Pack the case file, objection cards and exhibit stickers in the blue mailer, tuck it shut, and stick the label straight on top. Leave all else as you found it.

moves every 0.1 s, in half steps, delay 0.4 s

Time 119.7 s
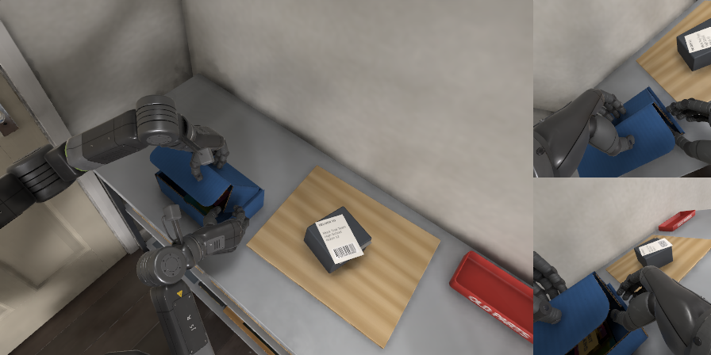C554 R485676356501552585600500499043t515516625i521576625m504572625r488573622l471574610e484689250 L474658373492599491435488425042t515481624i521424625m504425625r488425621l472423610e392644357

Rt500491500i500510500r500511499l500510496
Rt500498500i500505500
Rr500502500
R494496492t500501500 Lt500497499
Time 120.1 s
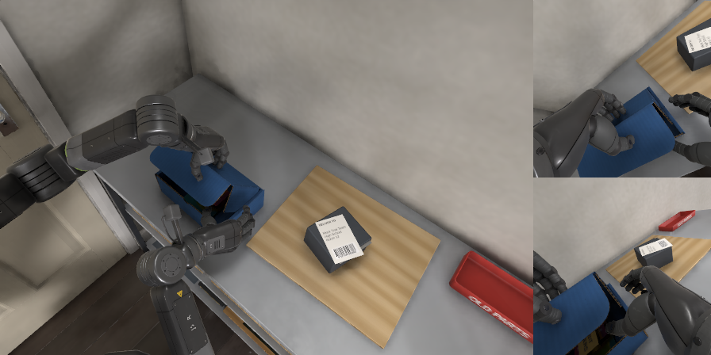C554 R485675356501552585600500499087t515494625i521596625m504596625r488596622l472596606e484689250 L474658373492599491435488425041t515481624i521424625m504425625r488425621l472423610e392644357

R484494479
R485486462
R497476446e519504474 Lt500497500
R517476447498494496500e537494461
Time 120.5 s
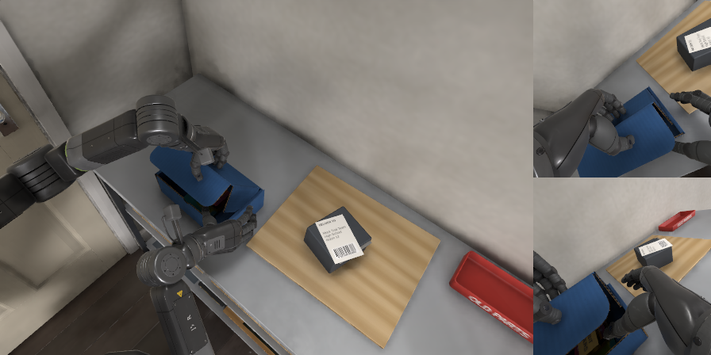C554 R484675355500552585600500499090t515495625i521599625m504599625r487600621l472599605e484689250 L474658373492599491435488425042t515481624i521424625m504425625r488425621l472423610e392644357

R539480462495482491500
R545486483491472485500
R537496502491470482500
R531504515491470482500 Lt501498500
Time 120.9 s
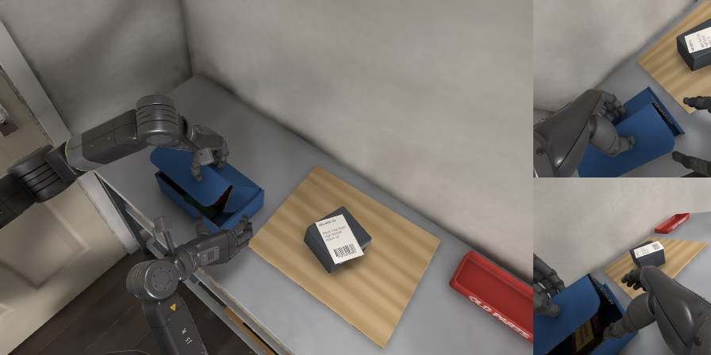C554 R485671345499553585600498503090t515494625i521599625m504599625r487600621l472599605e487690245 L474658373493599491435488425041t515481624i521424625m504425625r488425621l472423610e392644357

R526506521491468482500
R526506521490468481500
R526506521490468481500 L498500499
R524506522490468484500e536456488 Lt501498500
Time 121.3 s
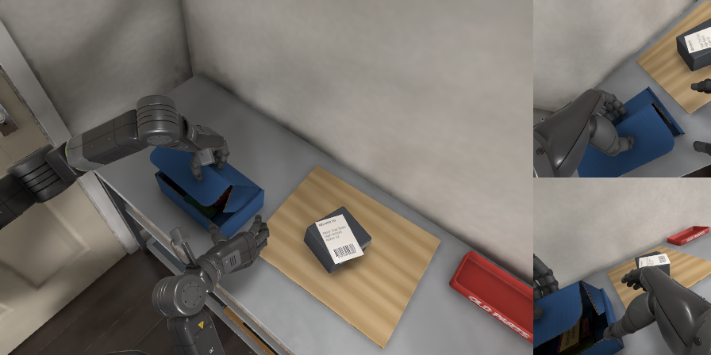C554 R493672346487560579596487525090t515494625i521599625m504599625r487600621l472599605e497684236 L474658373493599491435488425042t515481624i521424625m504425625r488425621l472423610e392644357

R524506522490468484500
R526506521490468481500
R525506523490468481500
R525506523491468482500
